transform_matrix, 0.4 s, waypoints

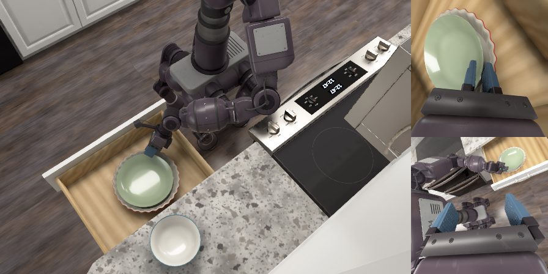R 463 -51 636, -6 76 -65, 96 -15 -26, 94. L 604 316 75, 65 0 -76, -61 -60 -52, 16. Camera 857 882 1402, -31 -32 -89, -78 63 4
right matrix: 0.289 0.956 -0.058 0.463 0.637 -0.146 0.757 -0.051 0.715 -0.256 -0.651 0.636; gripper: 0.094
left matrix: 0.455 -0.611 0.648 0.604 -0.804 -0.595 0.003 0.316 0.384 -0.522 -0.762 0.075; gripper: 0.016

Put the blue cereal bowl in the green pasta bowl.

right matrix: 0.289 0.956 -0.058 0.463 0.637 -0.147 0.757 -0.051 0.715 -0.256 -0.651 0.636
left matrix: 0.440 -0.622 0.648 0.608 -0.789 -0.612 -0.051 0.362 0.429 -0.488 -0.760 0.228
